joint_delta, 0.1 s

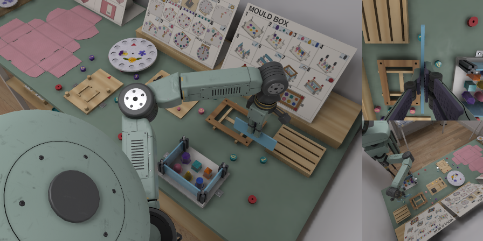R joints -66 109 82 97 71 94 42, 718 126 152, 1 0 -100, -97 -25 -1, 4. Torso joints 617. Base. Camera 188 -180 987, 35 47 -81, 80 -60 0

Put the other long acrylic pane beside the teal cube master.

R416504465574477510502496 B500500500
